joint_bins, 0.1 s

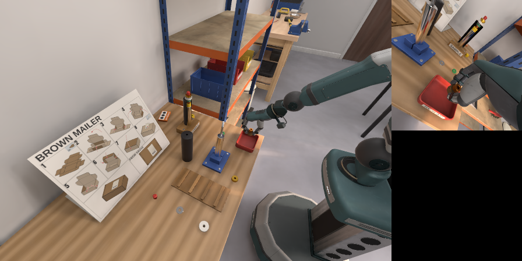R joints 9 2 136 5 0, 487 -56 864, 0 0 -100, 99 -17 0, 18, tips 15 29 124, 24 62 125, 6 61 126. Torso joints 486. Base. Camera 526 598 1440, 24 -68 -70, -93 -36 3

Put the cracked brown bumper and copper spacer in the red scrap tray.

128 128 128 127 128 9 128 126 129 128 128 128 128 128 128 128 128 128 128
